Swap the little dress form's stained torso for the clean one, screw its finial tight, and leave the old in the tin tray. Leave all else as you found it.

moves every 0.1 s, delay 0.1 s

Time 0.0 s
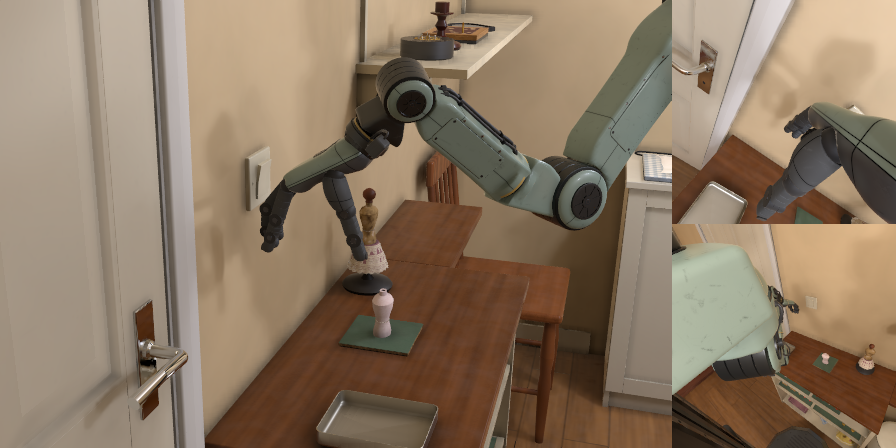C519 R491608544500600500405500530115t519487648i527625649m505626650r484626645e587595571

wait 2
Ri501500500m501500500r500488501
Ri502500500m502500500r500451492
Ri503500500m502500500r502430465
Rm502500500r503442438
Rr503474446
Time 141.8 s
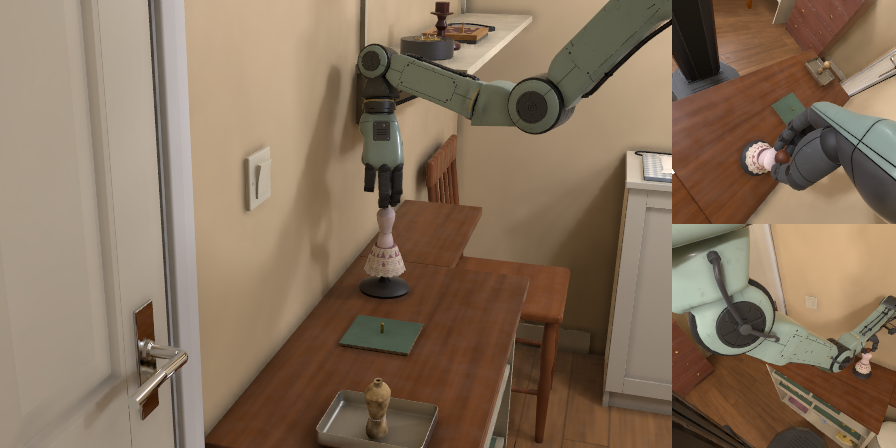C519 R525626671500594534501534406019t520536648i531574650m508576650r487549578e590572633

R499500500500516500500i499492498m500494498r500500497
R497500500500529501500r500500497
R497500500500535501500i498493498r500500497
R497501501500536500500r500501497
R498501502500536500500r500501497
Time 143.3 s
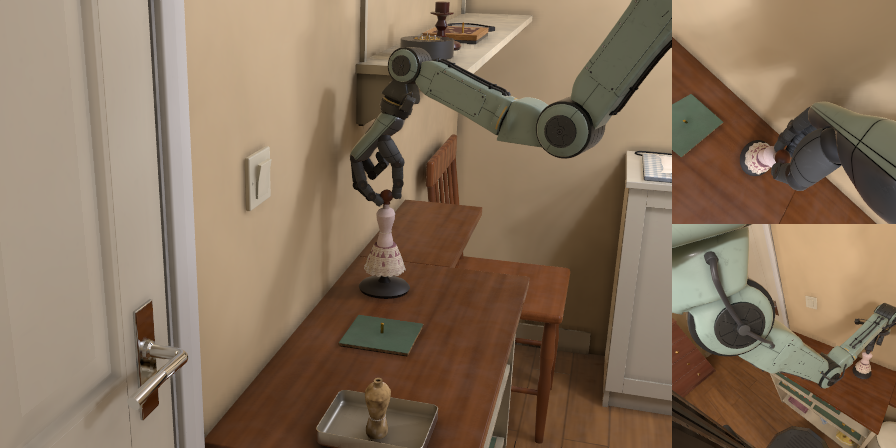C519 R524626672533594491409534523018t520537648i531573650m508575649r486552568e602581627

R501501503500536500500
R502500503500536499500
R502501502500536499500
R502501502501536500500
R503500502501536500500
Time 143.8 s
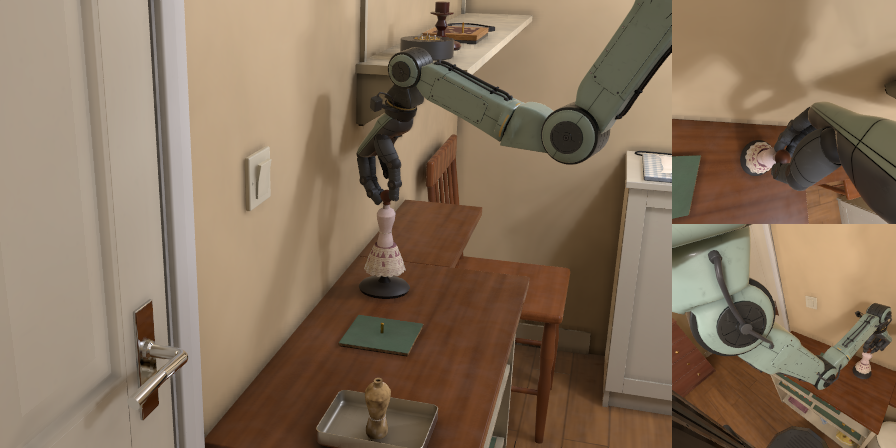C519 R524626672520594472445535576018t520537648i531573650m508575649r486552568e604583624

R503501501500536499500
R502501500500536499500
R502501501500536500500
R502500500500533500500
R502500500500520499500
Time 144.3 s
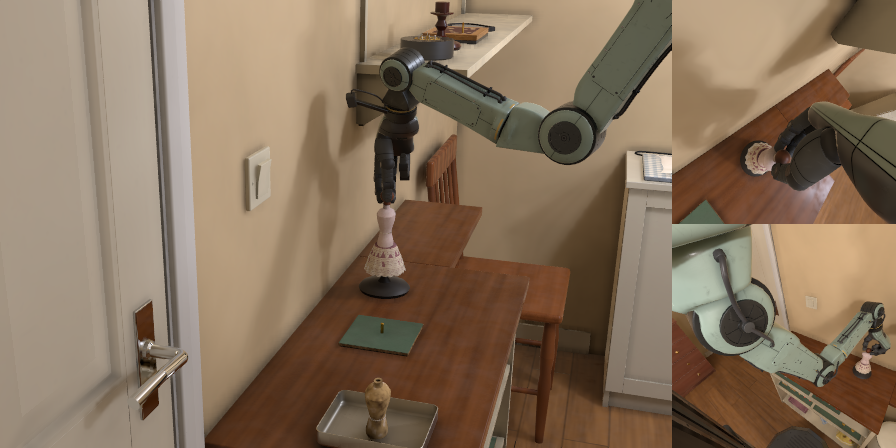C519 R524626672497594466506534594018t519537648i531573650m508575649r486552568e602582622

R501500501500507499500
R501500500
hold
Rt501510497i499495498m500496498
Rt500503499i500498499m500499499
R501500500500498500500t500499500i500501500m500501500
R501500500500497500500
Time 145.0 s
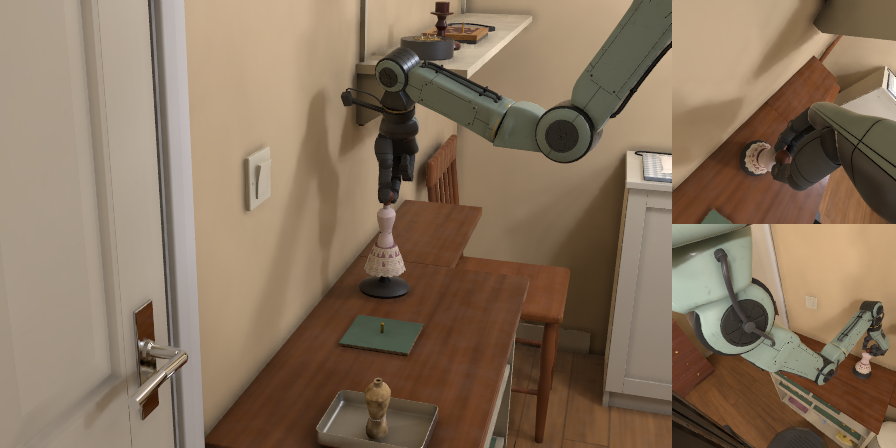C519 R524626672493594467518534592019t519536648i531573650m508575649r486552568e600582622

R500500500500494500500i500501500m500501500
R499500500500482500500t499500500i500501500m500502500
R498499500500470500500t500498500i500503500m500503500
R498499500500465500500t500494500i499508500m500506500r500499503
R498499500500464500500r500498507
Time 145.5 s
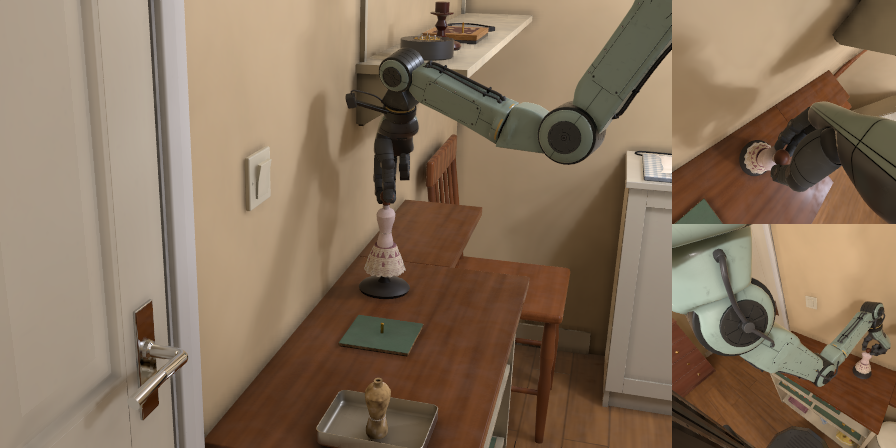C519 R524626672503594466493534594024t519534648i531576650m508578649r486552568e602582622

R498500499500464501500t500497500r500497508
R498500499500465501500i500501500r500498507
R498500499500465500500t500501500r500499505
R498500498499464500500
R499500498499464500500
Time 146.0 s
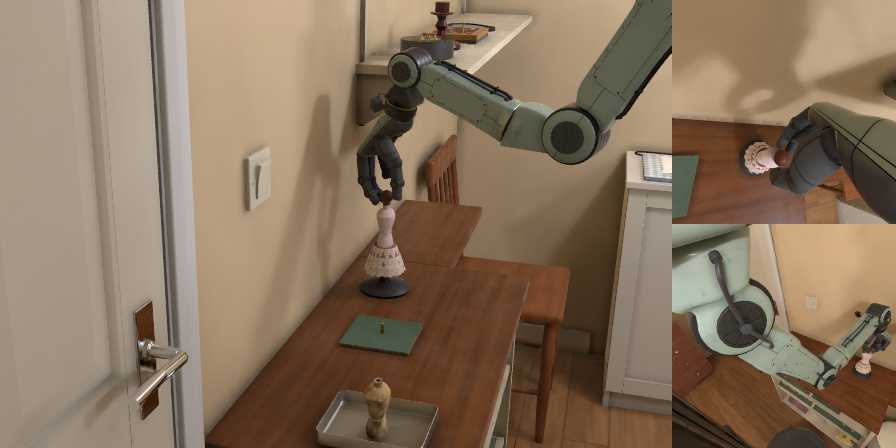C519 R524626672524594476435534568034t519529648i530583650m508583649r487548578e604583624

R499500499500465501500
R499500498500465501500
R500500498500465500500
R500499498500465500500
R500499498499464500500
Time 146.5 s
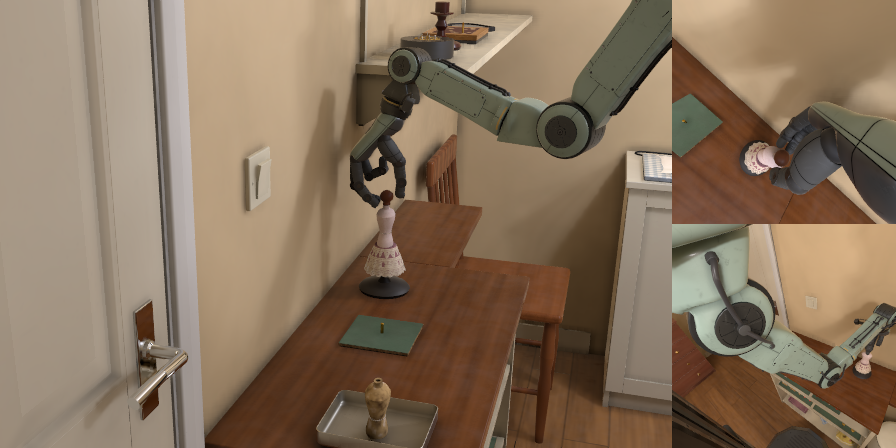C519 R524626672534594497407534511034t520530648i530583650m508583649r487548579e602581627

R501500498499464500500
R501500498500465500500
R501500498500465500500
R501500498500464500500
R501500498500465500500
